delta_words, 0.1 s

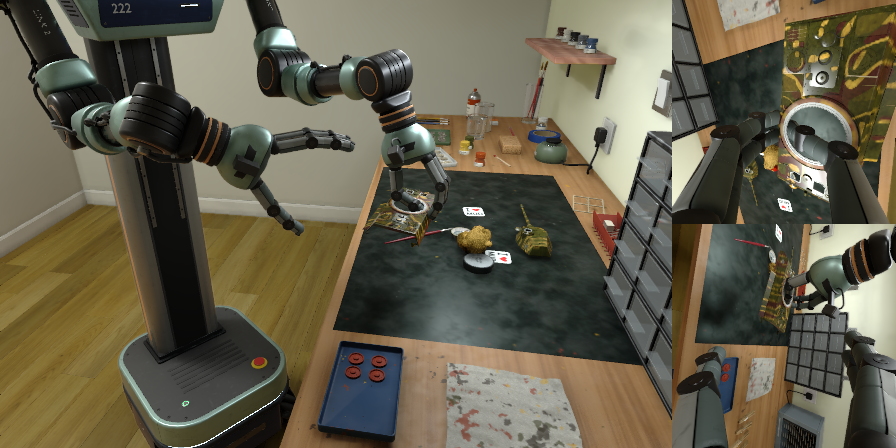R -31 260 643, 83 49 25, 49 -87 7, 126, tips 0 -75 146, 12 74 147, -12 74 147. L 151 346 739, 32 92 -20, -85 38 36, 0, tips 0 8 144, 12 -9 146, -12 -9 146. Camera 510, -1 45 89, 100 2 0

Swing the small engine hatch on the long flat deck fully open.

R right 37 up 10 away 3 tipaway 3 cw 2 tipright 5i500500500m500500500 L left 20 down 6 near 32 tipaway 0t500488494i500510496m500511495
